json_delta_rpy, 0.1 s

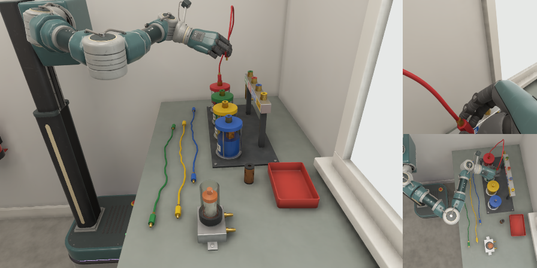R 637 -102 1132, 68 38 -63, 60 -78 18, 10, tips 14 33 124, 25 58 126, 6 58 125, -10 42 56, -22 42 51. Base. Camera 539 -1080 1356, 0 87 -49, 100 -2 -5

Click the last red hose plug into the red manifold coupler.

{"arm": {"position": {"x": 21.7, "y": 2.7, "z": -6.5}, "rotation": {"roll": 2.3, "pitch": -1.0, "yaw": -1.4}, "grip": 0.00}}
